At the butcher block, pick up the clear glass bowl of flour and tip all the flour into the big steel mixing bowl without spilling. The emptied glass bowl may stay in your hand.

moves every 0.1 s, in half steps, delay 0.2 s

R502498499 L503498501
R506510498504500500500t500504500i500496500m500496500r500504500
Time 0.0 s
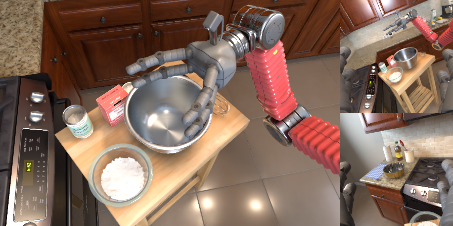C560 R502588309423507436438519577126t518426647i518574647m482574647r482426647e588653332 L526575178492507599593537505126t518574647i518426647m482426647r482574647e564645115

R512528497511500495500t500507500i500493500m500493500r500507500
R517552494521502492500t500510500i500490500m500490500r500510500
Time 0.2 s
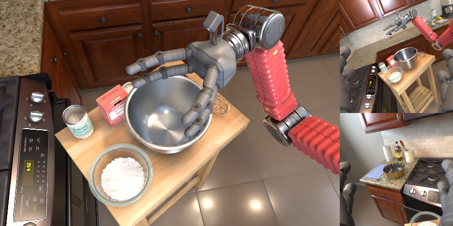C560 R502588309423507436438518577126t518426647i518574647m482574647r482426647e588653332 L526575178492507599593537505126t518574647i518426647m482426647r482574647e564645115

R522572490531502489500t500510500i500490500m500490500r500510500
R524582489536500489500t500509500i500490500m500490500r500510500
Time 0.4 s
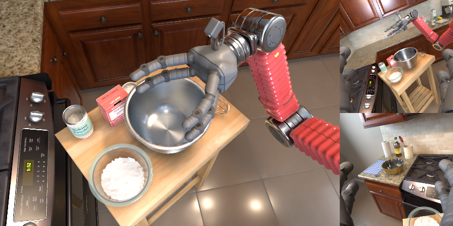C560 R504592308423512437439516578121t518432647i518568647m482568647r482432647e589654332 L526575178492507599593537505126t518574647i518426647m482426647r482574647e564645115

R521584489537498488500t500507500i500489500m500489500r500511500
R520582490538496490500t500505500i500489500m500489500r500511500
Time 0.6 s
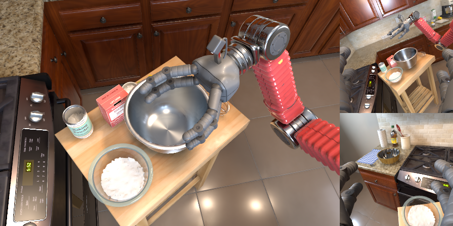C560 R506602307423523440440508580108t518438647i518562647m482562647r482438647e593656332 L526575178492507599593537505126t518574647i518426647m482426647r482574647e564645115

R518580491538496490500t500505500i500489500m500489500r500511500
R515576490537496491500t500506500i500489500m500489500r500511500
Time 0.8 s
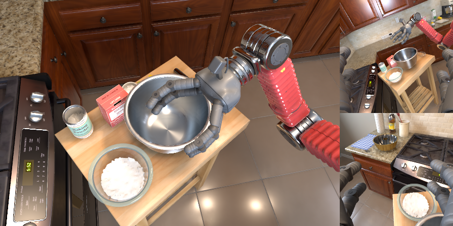C560 R508611306425534444440499580097t518443647i518555647m482555647r482445647e598657331 L526575178492507599593537505126t518574647i518426647m482426647r482574647e564645115

R511574491538494492500t500507500i500489500m500489500r500511500
R509572492538492492500t500508500i500489500m500489500r500511500
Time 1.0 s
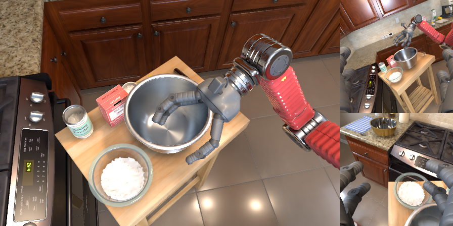C560 R510621305427545448438490578088t518446647i518549647m482549647r482451647e602658331 L526575178492507599593537505126t518574647i518426647m482426647r482574647e564645115

R507570493539492494500t500509500i500489500m500489500r500511500 L500498500
R505566492537492495500t500509500i500488500m500488500r500511500
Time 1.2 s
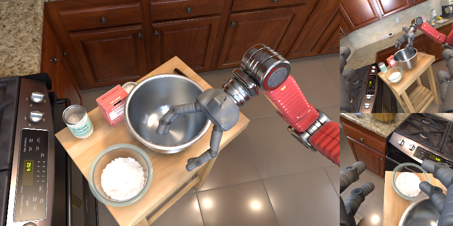C560 R511629305430554454436480574077t518450647i518543647m482543647r482457647e606658330 L526575178492507599593537505126t518574647i518426647m482426647r482574647e564645115

R503562493537492498500t500509500i500495500m500495500r500505500
R500560496537492498500t500509500i500495500m500495500r500505500
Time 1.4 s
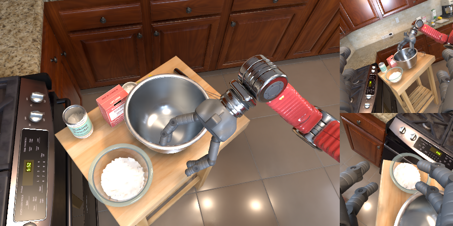C560 R512637304432562460433471569065t518456647i518536647m482536647r482464647e610658331 L526575178492507599593537505126t518574647i518426647m482426647r482574647e564645115

R497560495538490500500t500510500
R495556496536490501500t500505500
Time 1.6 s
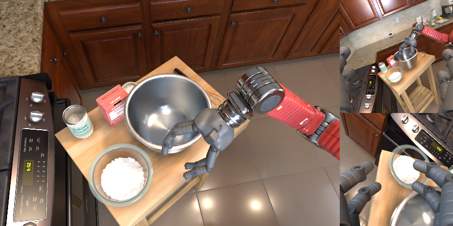C560 R512645303434567467431463562055t518461647i518532647m482532647r482468647e612658331 L526575178492507599593537505126t518574647i518426647m482426647r482574647e564645115

R495556496537490502500i500498499m500498499
R492552495538490504500t500505499i500491498m500491498r500509498
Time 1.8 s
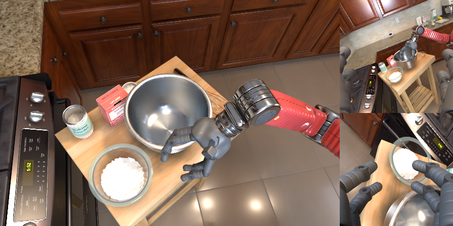C560 R511651303435571474429455554048t518467647i518530647m482530647r482469647e614657331 L526575178492507599593537505126t518574647i518426647m482426647r482574647e564645115

R491548496538490504500t500503500i500500499m500500499r500501500e506498501
R487546499537490505500t500502500r500499500
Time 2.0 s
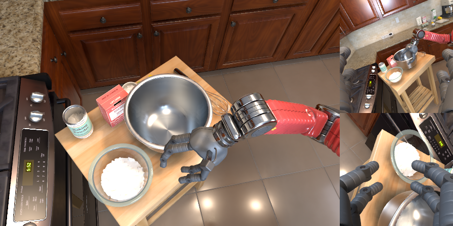C560 R510658303435574482427447544046t518468647i518529647m482529647r482470647e616656332 L526575178492507599593537505126t518574647i518426647m482426647r482574647e564645115

R485544498536490508500i500504501m500504501
R486538500533492507500
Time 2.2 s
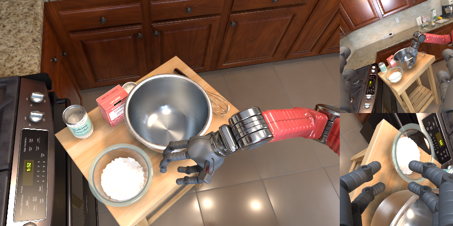C560 R509663303435575490427440533040t518471647i518526646m482526646r482474646e617655332 L526575178492507599593537505126t518574647i518426647m482426647r482574647e564645115

R487532499530492507500
R490524499523494507500
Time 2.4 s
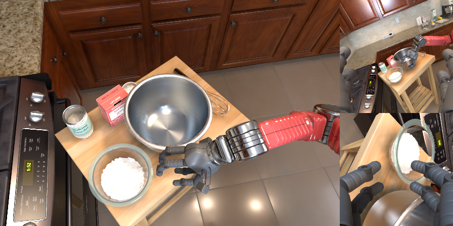C560 R507668303433574498428435522043t518471647i518529646m482529646r482471647e617655332 L526575178492507599593537505126t518574647i518426647m482426647r482574647e564645115

R493518500518496505500
R496510500511498502500
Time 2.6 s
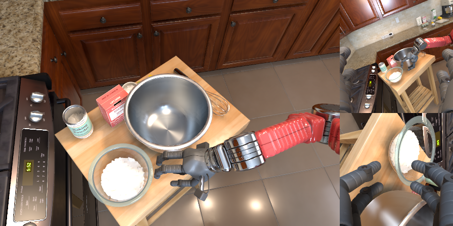C560 R505672303431572504429431512043t518471647i518530647m482530647r482471647e617655333 L526575178492507599593537505126t518574647i518426647m482426647r482574647e564645115

hold
hold
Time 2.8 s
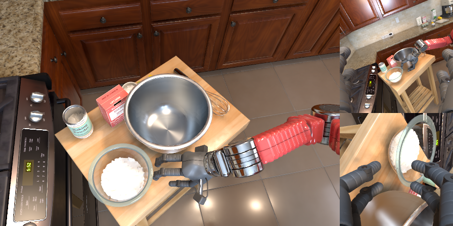C560 R505673303430571507430429508043t518471647i518530647m482530647r482471647e617655333 L526575178492507599593537505126t518574647i518426647m482426647r482574647e564645115

hold
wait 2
R501496502
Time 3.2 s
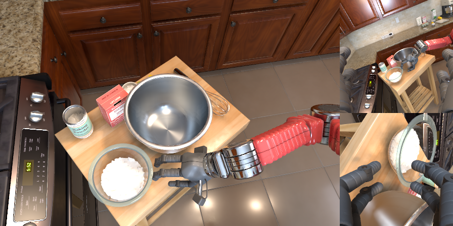C560 R504674303429571507430429507043t518471647i518530647m482530647r482471647e617655333 L526575178492507599593537505126t518574647i518426647m482426647r482574647e564645115

hold
hold
R500498500t500501500r500501500
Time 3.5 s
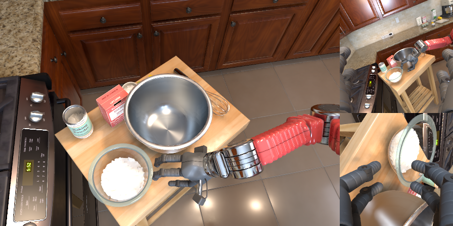C560 R504673303429571507430429507043t518471647i518530647m482530647r482471647e617655333 L526575178492507599593537505126t518574647i518426647m482426647r482574647e564645115

R487510501t500504500i500496500m500496500r500504500
R469524503498498501500t500506500i500495500m500495500r500505500e483512492
R458536505t500506500i500495500m500495500r500505500
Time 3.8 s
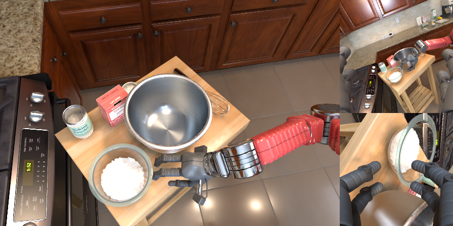C560 R504673303430571507430429507043t518471647i518530647m482530647r482471647e617655333 L526575178492507599593537505126t518574647i518426647m482426647r482574647e564645115

R456540505t500506500i500495500m500495500r500505500
R463536505501500502500t500506500i500495500m500495500r500505500
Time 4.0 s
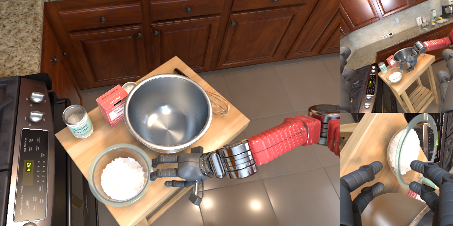C560 R501676304429570507430429507037t518474647i518527647m482527647r482473647e615656332 L526575178492507599593537505126t518574647i518426647m482426647r482574647e564645115

R473526503t500506500i500495500m500495500r500505500
R482518502t500506500i500495500m500495500r500505500
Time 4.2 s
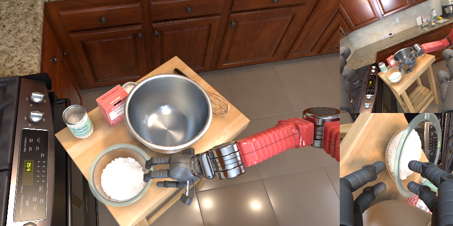C560 R496681304429570506430429507031t518478647i518524647m482524647r482476647e612657331 L526575178492507599593537505126t518574647i518426647m482426647r482574647e564645115

R487510501t500506500i500495500m500495500r500505500
R493504500t500506500i500495500m500495500r500505500
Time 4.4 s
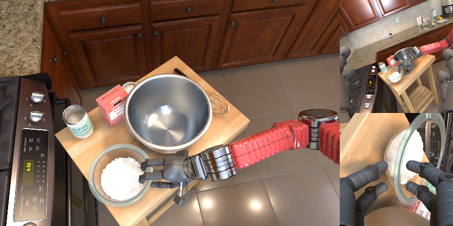C560 R493684305429570507430429507024t518481647i518521647m482521647r482479647e610658330 L526575178492507599593537505126t518574647i518426647m482426647r482574647e564645115

R500500500t500506500i500495500m500495500r500505500
Rt500500499i500495500m500495500r500505500
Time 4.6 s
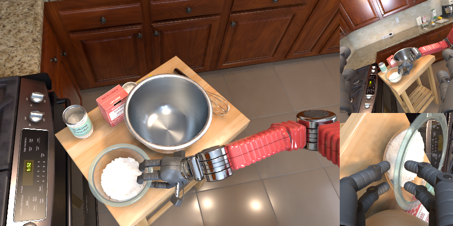C560 R491686305429570507430428507018t518485647i518519647m482519647r482482647e608659330 L526575178492507599593537505126t518574647i518426647m482426647r482574647e564645115

Ri500495500m500495500r500505500
Ri500495500m500495500r500505500
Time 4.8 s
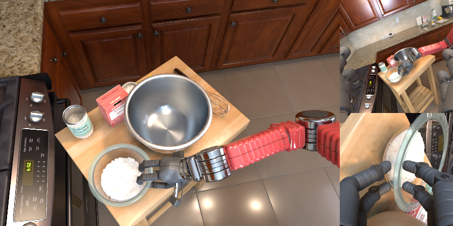C560 R491686305429570507430429507012t518488647i518516647m482516647r482485647e608659330 L526575178492507599593537505126t518574647i518426647m482426647r482574647e564645115

Ri500495500m500495500r500506500
Rt500499501i500495500m500495500r500501500
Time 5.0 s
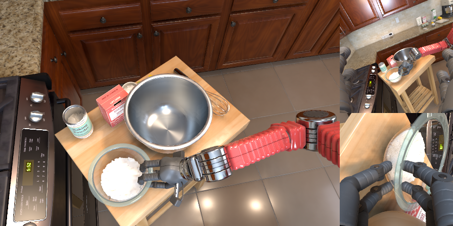C560 R491686305429570507430428507010t518487646i518513647m482513647r482487647e608659330 L526575178492507599593537505126t518574647i518426647m482426647r482574647e564645115

Ri500494500m500494500
Rt500503499i500494497m500494497r500508497
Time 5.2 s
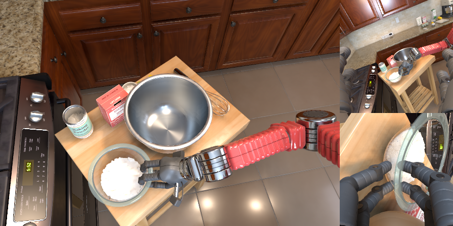C560 R491686305429570507430428507008t518487646i518510647m482510647r482489648e608659330 L526575178492507599593537505126t518574647i518426647m482426647r482574647e564645115

R500498500t500514494i500480489m500480489r500523489
Rt500524487i500467477m500466477r500537477
Rt500528482i500458466m500458466r500546465
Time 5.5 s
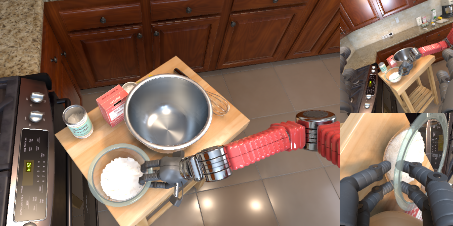C560 R491686305429570507431428507006t518486647i518508648m482508648r482488648e608659330 L526575178492507599593537505126t518574647i518426647m482426647r482574647e564645115

Rt500525484i500459467
hold
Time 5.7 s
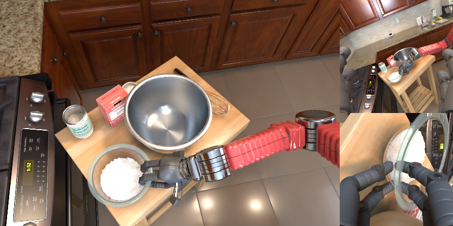C560 R491686305429570507430429507000t518491645i518507646m482508647r482489647e608659330 L526575178492507599593537505126t518574647i518426647m482426647r482574647e564645115

Ri500460468r500545465
hold
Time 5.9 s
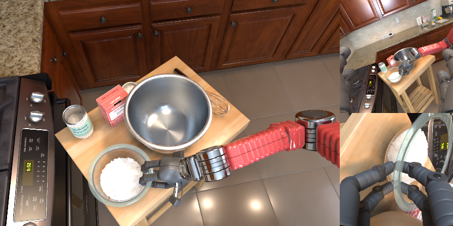C560 R491687305430571507430429507000t519492644i518506646m482507646r482490647e608659330 L526575178492507599593537505126t518574647i518426647m482426647r482574647e564645115

R502490499
R502488499
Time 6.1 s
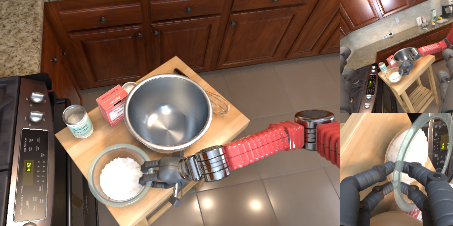C560 R491687305430571507429430507000t519492644i518506646m482507646r482490647e608659330 L525575178492507599593537505126t518574647i518426647m482426647r482574647e564645115

hold
hold
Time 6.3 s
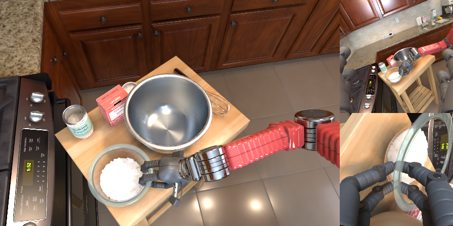C560 R491686305430571507429430507000t519492644i518506646m482507646r482489647e608659330 L525575178492507599593537505126t518574647i518426647m482426647r482574647e564645115

hold
R500482496
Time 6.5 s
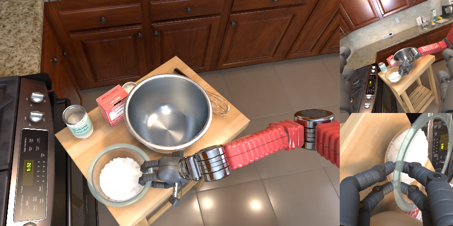C560 R491686305430571507429430507000t519492644i518506646m482507646r482489647e607658330 L525575178492507599593537505126t518574647i518426647m482426647r482574647e564645115

R497466492e496502498
R494444487t500523486e481498500
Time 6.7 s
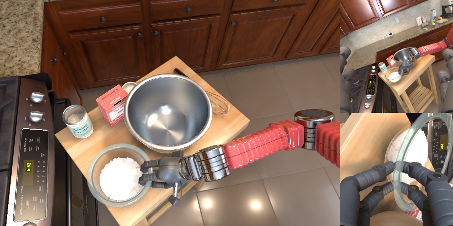C560 R491686305430571507429430507000t519492644i518506646m482507646r482489647e607658330 L525575178492507599593537505126t518574647i518426647m482426647r482574647e564645115

R493422481e465492508
R492400479499502503500e449484513
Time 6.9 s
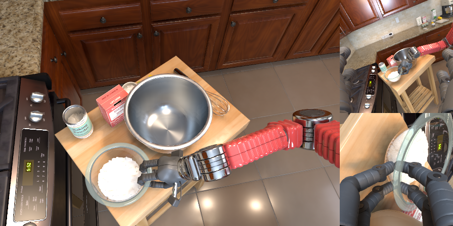C560 R490682304430571507429430507000t519492644i518506646m482507646r482489647e606658330 L525575178492507599593537505126t518574647i518426647m482426647r482574647e564645115

R495386482496504500500e438478514
R505384490490508499500e441474512
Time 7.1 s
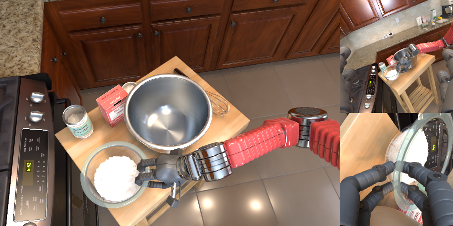C560 R489673301430571507429430507000t519492644i518506646m482507646r482489647e602657331 L525575178492507599593537505126t518574647i518426647m482426647r482574647e564645115

R518388498486510500500e453476509
R534396512478512500500e478486507
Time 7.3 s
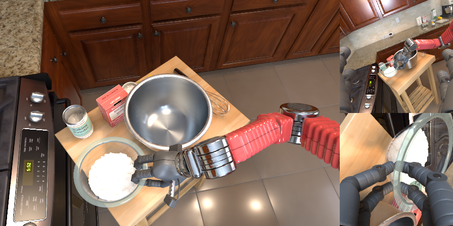C560 R488661300431572506428431510000t519492644i518506646m482507646r482490647e595655333 L525575178492507599593537505126t518574647i518426647m482426647r482574647e564645115

R551408527469514501500e503500501
R561430539466514503500e531518492
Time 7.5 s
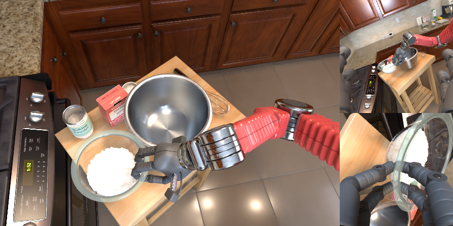C560 R491650300432574505428433517000t519492644i518506646m482507646r482490647e589652334 L525575178492507599593537505126t518574647i518426647m482426647r482574647e564645115

R568452547463514505500e559520496
R570472550463512505500e571530485
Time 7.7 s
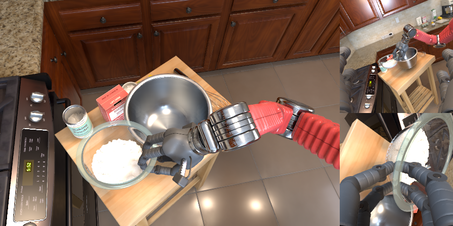C560 R496641303433574499429436529000t519492644i518506646m482506646r482489647e588651335 L525575178492507599593537505126t518574647i518426647m482426647r482574647e564645115

R571484552464510507500e578536477
R563492547467510507500e579530475
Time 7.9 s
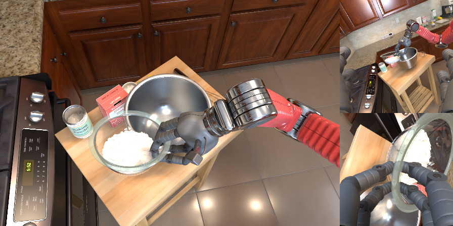C560 R504637308432573492431441541000t519492644i518506646m482506646r482489647e594653334 L525575178492507599593537505126t518574647i518426647m482426647r482574647e564645115

R557498542473508506500
R544500531480506506500t499522487m500461469r500546464
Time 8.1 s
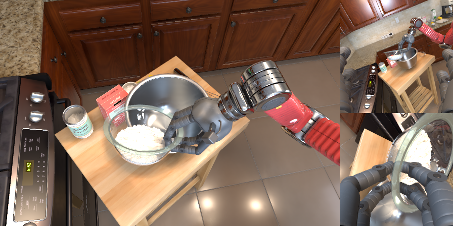C560 R511636313431571485433446551000t519492644i518506646m482505645r482489647e601656332 L525575178492507599593537504126t518574647i518426647m482426647r482574647e564645115

R528500522487504506500
R514498510
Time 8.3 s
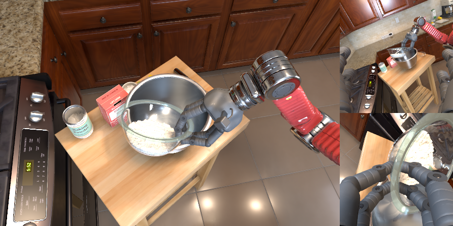C560 R516637317430568480435450558000t519492644i518506646m482505645r482489647e608659330 L526575178492507599593537504126t518574647i518426647m482426647r482574647e564645115

hold
Rm500463470
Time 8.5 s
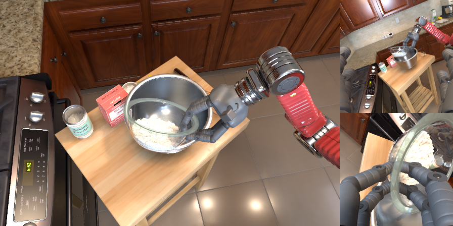C560 R518637319429567478436452560000t518492644i518506646m482505645r482489647e611661327 L526575178492507599593537505126t518574647i518426647m482426647r482574647e564645115

R503494501500500504500
hold
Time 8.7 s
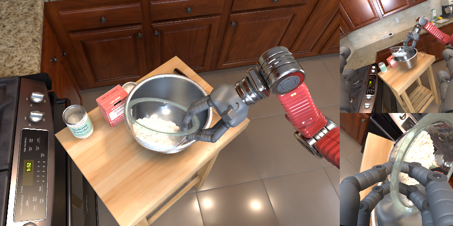C560 R518637319429567478436452560000t518492644i518506646m482505645r482489647e612662327 L525575178492507599593537505126t518574647i518426647m482426647r482574647e564645115

hold
hold
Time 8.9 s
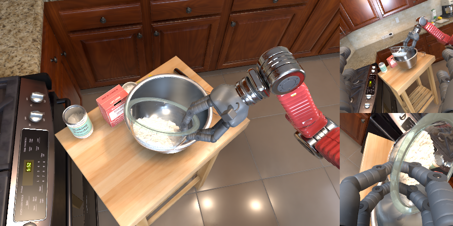C560 R519637319429567478436452560000t518492644i518506646m482505645r482489647e612662327 L526575178492507599593537505126t518574647i518426647m482426647r482574647e564645115

hold
R502496499
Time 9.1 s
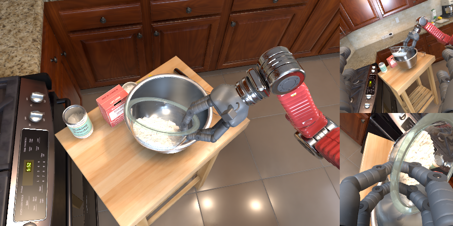C560 R519637319429566478436452560000t518492644i518506646m482505645r482489647e612662326 L526575178492507599593537505126t518574647i518426647m482426647r482574647e564645115

R502498499500500504500
hold
